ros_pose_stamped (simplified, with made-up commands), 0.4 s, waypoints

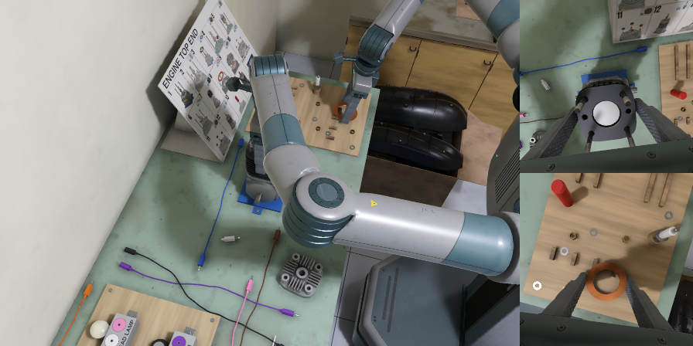R 499 -294 847, 15 3 -99, 14 -99 -1, 74. L 657 28 980, 0 0 -100, 1 -100 0, 105. Base. Camera 466 737 1924, 16 -55 -82, -96 -29 0
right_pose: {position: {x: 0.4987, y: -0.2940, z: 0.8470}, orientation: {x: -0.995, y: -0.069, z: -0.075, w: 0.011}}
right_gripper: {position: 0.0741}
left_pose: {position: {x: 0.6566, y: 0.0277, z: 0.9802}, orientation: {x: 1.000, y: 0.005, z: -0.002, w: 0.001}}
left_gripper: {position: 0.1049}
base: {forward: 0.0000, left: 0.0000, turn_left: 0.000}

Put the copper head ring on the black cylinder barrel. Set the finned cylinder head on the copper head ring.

right_pose: {position: {x: 0.5259, y: -0.2376, z: 0.9355}, orientation: {x: -0.996, y: -0.057, z: -0.062, w: 0.009}}
right_gripper: {position: 0.0642}
left_pose: {position: {x: 0.6404, y: 0.0504, z: 1.0810}, orientation: {x: 1.000, y: -0.008, z: -0.001, w: 0.001}}
